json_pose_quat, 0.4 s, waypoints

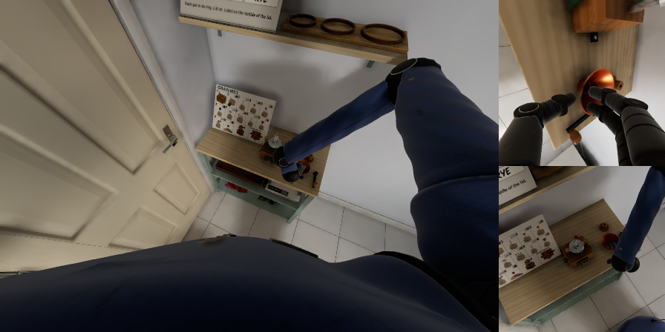R 631 -209 72, 52 -30 -80, 69 -41 60, 20, tips 0 -22 176, 15 21 178, -15 20 178. Base. Camera 125 4 929, 51 7 -86, 13 -99 0
{"arm": {"position": [0.631, -0.209, 0.072], "rotation": [0.273, 0.824, 0.472, 0.157], "gripper": 0.020, "thumb": [0.000, -0.022, 0.176], "index": [0.015, 0.021, 0.178], "middle": [-0.015, 0.020, 0.178]}, "base": [0.000, 0.000, 0.000]}

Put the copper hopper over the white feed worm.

{"arm": {"position": [0.645, -0.218, 0.051], "rotation": [0.272, 0.824, 0.472, 0.157], "gripper": 0.005, "thumb": [0.000, -0.013, 0.176], "index": [0.015, 0.012, 0.178], "middle": [-0.015, 0.013, 0.178]}}
